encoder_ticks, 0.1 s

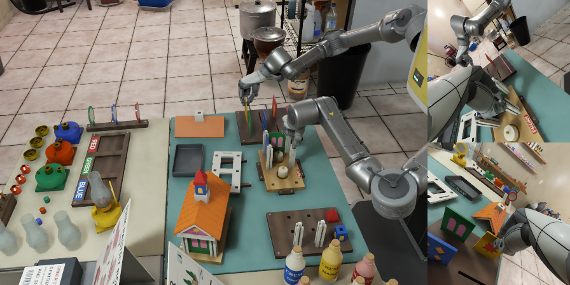R joints 26 54 -37 111 25 -64 53, 664 -330 97, 13 0 -99, 99 -1 13, 0, tips 18 46 133, 18 59 135, 7 49 68, -11 47 60. L joints 54 38 -57 115 75 -65 -13, 538 -9 131, 1 -1 -100, 1 100 -1, 0, tips 16 -36 134, 20 -56 135, 7 -47 69, -11 -45 61. Torso joints 711. Base. Camera 843 1014 1008, -2 -77 -64, -100 6 -5
2349,2667,1622,3308,2333,1317,2655,0,18,46,133,18,59,135,7,49,68,-11,47,60,2666,2485,1400,3357,2906,1313,1903,0,16,-36,134,20,-56,135,7,-47,69,-11,-45,61,711,0,0,2048

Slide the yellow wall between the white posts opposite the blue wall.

2352,2668,1622,3308,2337,1314,2655,0,22,84,111,27,17,106,7,49,68,-11,47,60,2656,2482,1393,3351,2897,1318,1902,0,17,-50,130,21,-42,130,7,-47,69,-11,-46,60,709,0,0,2048
